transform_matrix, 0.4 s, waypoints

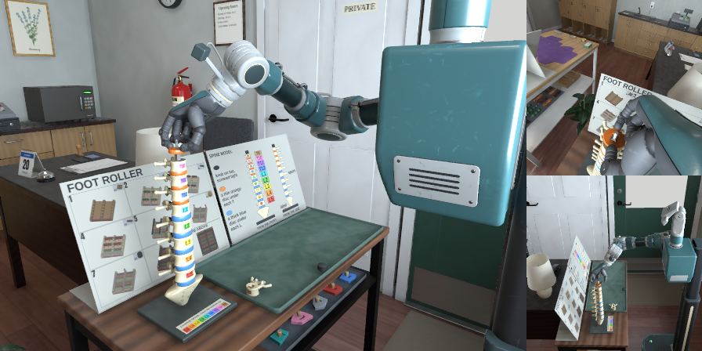R 510 144 366, -2 44 -90, 100 5 0, 13, tips 17 26 106, 18 66 108, 6 44 66, -10 42 58, -21 41 53. Base. Camera -90 606 522, 61 -75 -27, -78 -63 -1
matrix: -0.049 0.999 -0.023 0.510 0.897 0.054 0.439 0.144 0.440 0.001 -0.898 0.366; gripper: 0.013; thumb: 0.017 0.026 0.106; index: 0.018 0.066 0.108; middle: 0.006 0.044 0.066; ring: -0.010 0.042 0.058; little: -0.021 0.041 0.053
base: 0.000 0.000 0.000

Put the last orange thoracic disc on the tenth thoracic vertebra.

matrix: -0.048 0.999 -0.023 0.511 0.897 0.053 0.439 0.144 0.440 0.001 -0.898 0.350; gripper: 0.000; thumb: 0.018 0.030 0.105; index: 0.018 0.062 0.106; middle: 0.006 0.044 0.067
